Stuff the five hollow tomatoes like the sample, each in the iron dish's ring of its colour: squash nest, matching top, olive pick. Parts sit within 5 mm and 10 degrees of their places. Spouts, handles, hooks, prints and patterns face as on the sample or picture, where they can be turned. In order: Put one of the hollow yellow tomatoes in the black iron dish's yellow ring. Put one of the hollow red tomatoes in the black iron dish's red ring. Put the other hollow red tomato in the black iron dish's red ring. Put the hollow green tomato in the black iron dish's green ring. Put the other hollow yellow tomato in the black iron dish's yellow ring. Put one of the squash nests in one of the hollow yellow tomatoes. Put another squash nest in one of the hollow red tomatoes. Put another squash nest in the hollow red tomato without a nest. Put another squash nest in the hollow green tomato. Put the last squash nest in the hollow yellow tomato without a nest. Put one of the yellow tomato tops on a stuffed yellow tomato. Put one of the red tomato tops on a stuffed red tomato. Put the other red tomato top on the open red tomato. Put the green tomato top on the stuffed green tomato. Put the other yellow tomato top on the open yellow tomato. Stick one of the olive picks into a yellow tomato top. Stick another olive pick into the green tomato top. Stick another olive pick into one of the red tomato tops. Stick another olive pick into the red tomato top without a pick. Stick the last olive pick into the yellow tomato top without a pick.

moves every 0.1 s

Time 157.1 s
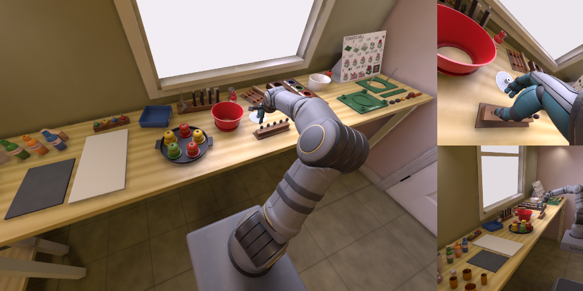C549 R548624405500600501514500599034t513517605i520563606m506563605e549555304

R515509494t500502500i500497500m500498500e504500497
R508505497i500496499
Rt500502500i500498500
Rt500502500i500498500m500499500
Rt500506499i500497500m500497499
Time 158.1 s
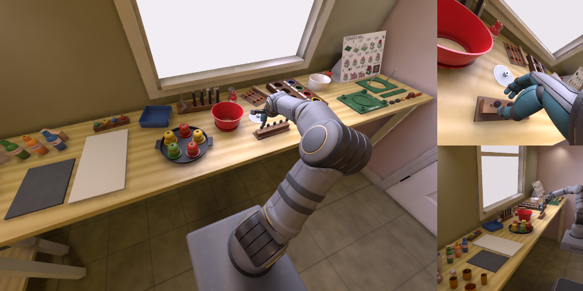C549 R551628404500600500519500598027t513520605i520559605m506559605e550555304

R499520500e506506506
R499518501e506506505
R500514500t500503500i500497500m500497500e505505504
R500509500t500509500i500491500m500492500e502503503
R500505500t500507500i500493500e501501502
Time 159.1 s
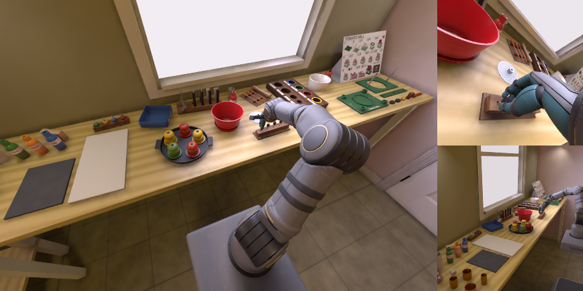C549 R551634404500600500519500598009t513528605i520549606m506551605e552557305

R500492500t500504498i499498499m500499499
R500487500t501509497i499497498m500497498
R500483500t501510496i499496498m500496498
R499480500t501509497
R498478500i499496499m500495498
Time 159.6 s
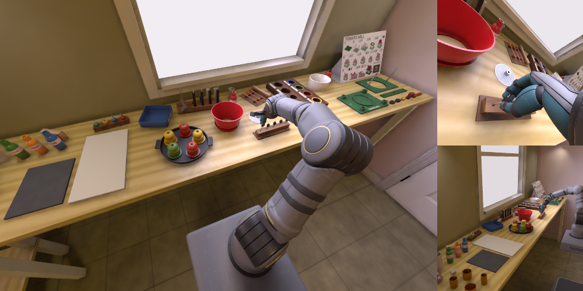C549 R551628404500600500519500598007t513530604i520549605m505551605e552556304

R491471499500498500500
R480464498500496500500
R462463496500492500500
R445468495500488500500
R432476493500485500500
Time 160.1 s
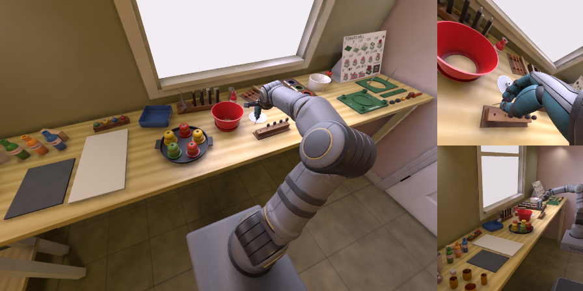C549 R539616403500600501511499599008t513530604i519549605m506551605e549553300

R426483492499484500500
R423489492500483500500
R422493492500483500500
R422496492500482500500
R422498491500482500500
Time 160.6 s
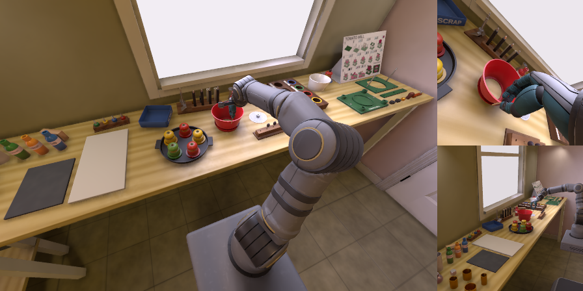C549 R510612400500600501488499599008t513530604i519549605m506551605e543551301

R422499491500482501500
R422499491500483501500
R422499492500483500500
R422500492499483500500
R422500492500483500500e478510528
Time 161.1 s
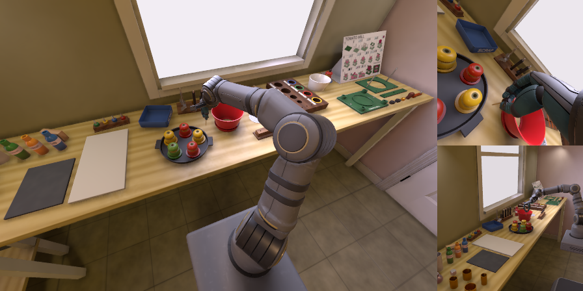C549 R480612396500600500466500594008t513530604i519549605m506551605e538553309

R422500492500483501500e476512529
R422500492500483501500e473515529
R422501491500483500500
R425503492500483500500
R432505492500484500500
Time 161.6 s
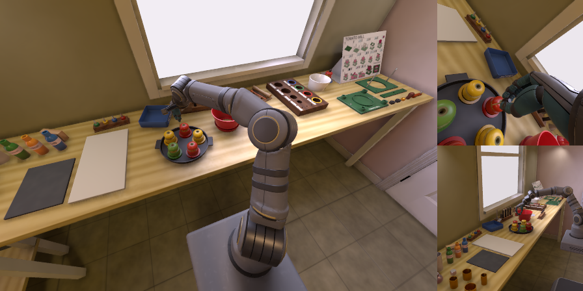C549 R450612393500600500445500584007t513530604i519549605m506551605e527559320

R446508494500487501500
R461511496500491501500t499508498i500496499m499495498
R477509498
hold
hold
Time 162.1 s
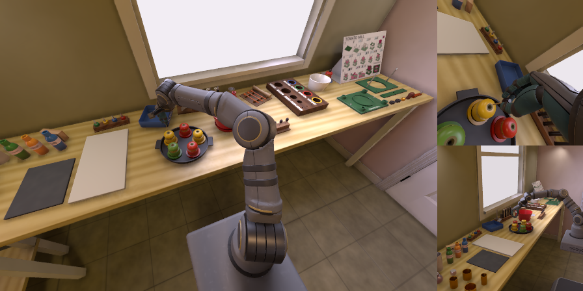C549 R438616391500600500437500578007t512530604i520548605m505551605e520565326

hold
hold
R500500500500500497500
R499501501499500495500
R499504501498500492500t501509497
R498507502497500491500
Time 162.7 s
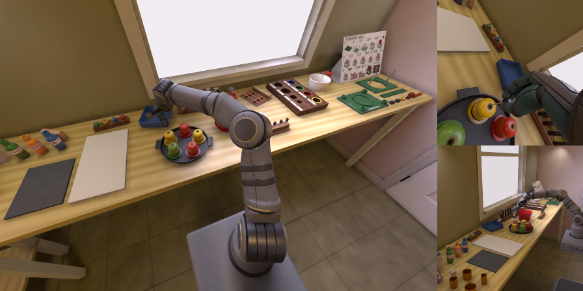C549 R437616392505600499437504578007t513530604i520548605m505551605e517566327

R499509501e490510507
R499509500e495509507
R500508500
R501507500500500499500
hold
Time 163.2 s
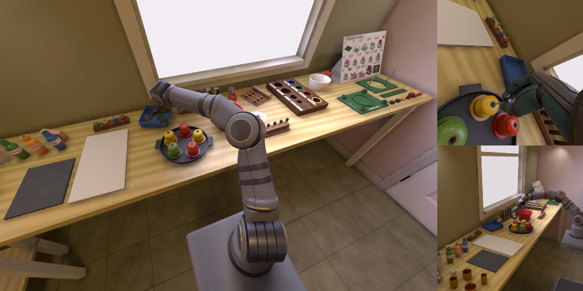C549 R437619392510599497438508578007t513530604i520548605m505551605e515569329

Rt500507498
Rt500502500i500499500m500498500
Rt500499500i500501500m500501500
Rt500499500i500502500m500502500
Rt500499500i500502500m500502500
Rt500499500i500502500m500502500
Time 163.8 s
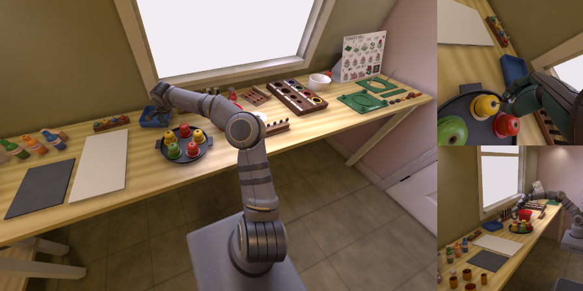C549 R437620392510599497438509578011t513528604i520550605m505553605e515569329

hold
Rt500499500i500502500
R500499500500500501500t500497500i500503500m500501500
R501493500501500504500t500492500i500508500m500505500
R501487501502500507500
R500482504503500509500
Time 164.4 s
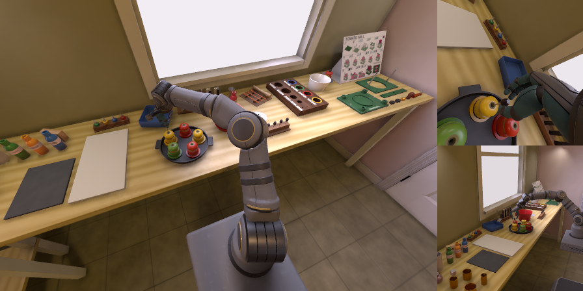C549 R437618392506600498437505578025t512521604i520558605m505558605e517568329

R497482507503500509500
R494488511
R492494514
R493499511500500501500
R496503507
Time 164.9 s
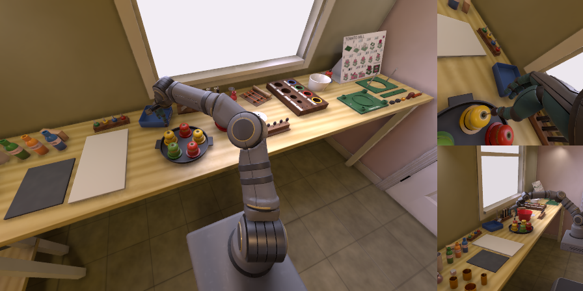C549 R435615396500600500437500578027t512519604i520559605m505559605e516569329

R499509503
R500513502
R500518501
R500521501
R501522500
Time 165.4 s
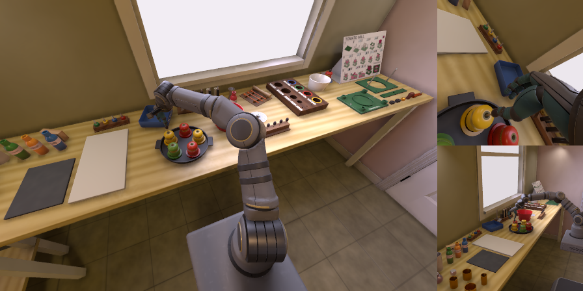C549 R434619396500600500437500578027t512519604i520559605m505559605e516571331

R501523500
R501522500
R501521500t501500500
R500515500
hold
